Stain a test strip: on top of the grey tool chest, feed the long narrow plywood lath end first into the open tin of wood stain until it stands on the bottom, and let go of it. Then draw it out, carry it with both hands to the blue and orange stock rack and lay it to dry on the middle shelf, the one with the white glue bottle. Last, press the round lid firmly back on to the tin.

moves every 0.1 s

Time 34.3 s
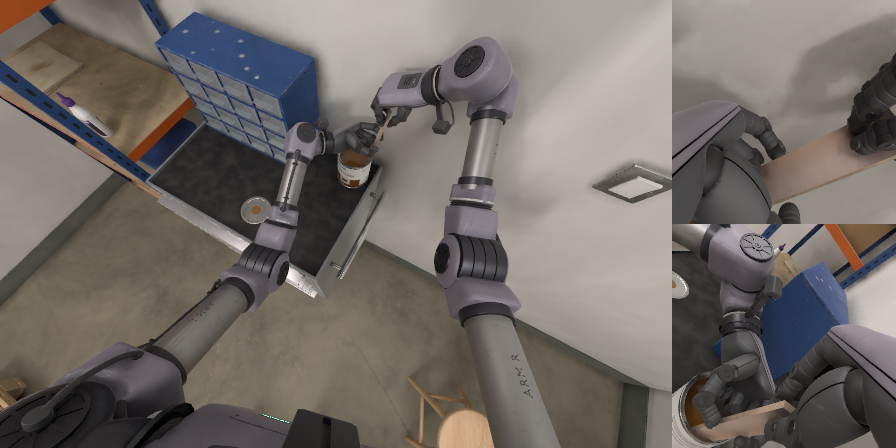C568 R528611361497597525408487538005t515536625i521555626m505557625r489549622l471550610e554602272 L528632360591514461464480409019t515477610i523431611m505456567r488459561l473462556e457629276

Rt500499500i500501500m500501500 Lt500510501i501487501m500500507r500501505l500501504
Rt500497500i500503500m500503500r500504500l499504500 Lt500504500i501496500m500500505
Rt500494500i501507500m500506500r499508500l498510501 Lm500500504r500500501
Rt500492500i501511500m500509500r499513500l498512500
Rt500491499i501512499m500511500r499515500l497513500 Li500501500
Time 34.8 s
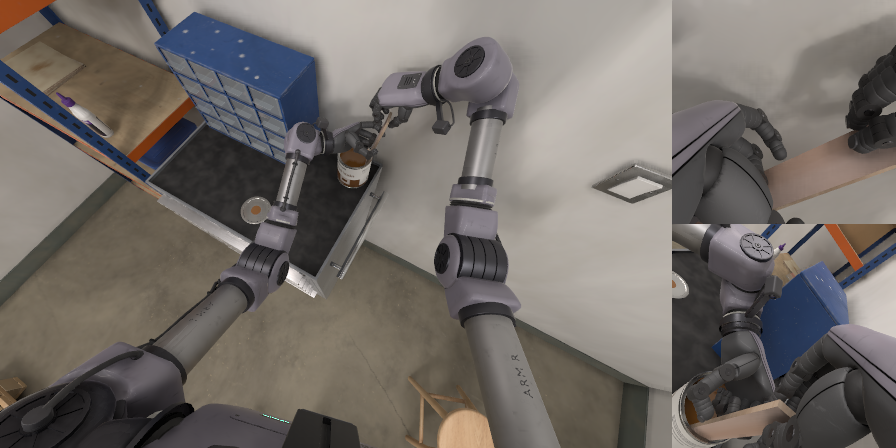C568 R528611361497597525408487538017t515530625i522561626m505563625r488557622l469559610e554602272 L528632360591514461464480409034t516486611i524420612m505456574r489460566l473463559e457629276

Rt500491499i501510499m500510500r499509499l497513499
Rt500495500m500505500r499509500
Rt500497500
hold
hold
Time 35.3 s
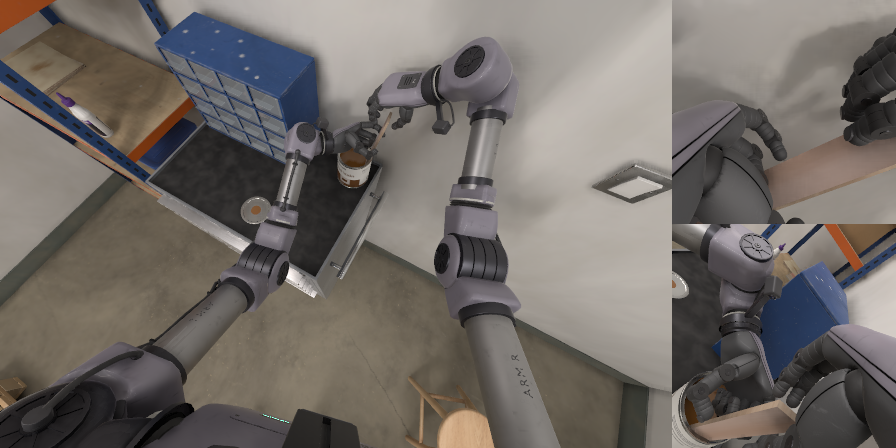C568 R528611361497597525408487538034t515522624i523571625m505571625r487571622l467572609e554602272 L528632360591514461464480409033t516486611i524420612m505456574r489460566l473463559e457629276

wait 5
R500499500
R501495499
R501491497
R501485496 L498499501
R500482495 L495498501
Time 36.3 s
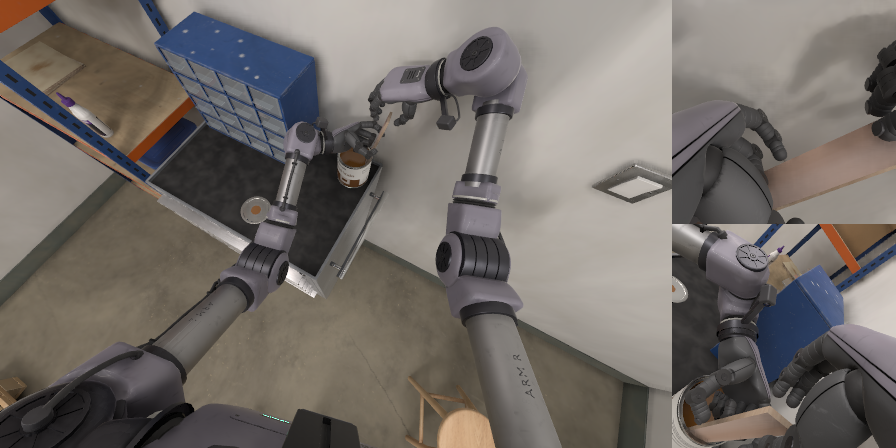C568 R528606359497597526408487538034t515522624i523571625m505571625r487571622l467572609e554601272 L527632360591514461464480409033t516486611i524420612m505456574r489460566l473463559e457629276

R500483496 L492496502
R500488497 L490496502
R500494498 L491496502
L494497502
L497499501
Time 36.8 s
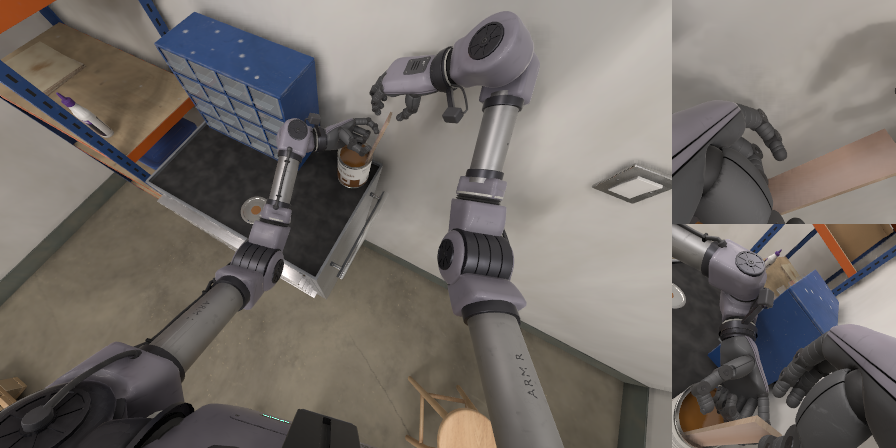C568 R528602358497597526408487538034t515522624i523571625m505571625r487571622l467572609e554599273 L523630361591514461464480409033t516486611i524420612m505456574r489460566l473463559e454629277

hold
hold
R501504500501499501500 L500501500501499502500
R502507499503497502500 L501502500503498505500
R502512499504496502500 L503503499506496508500
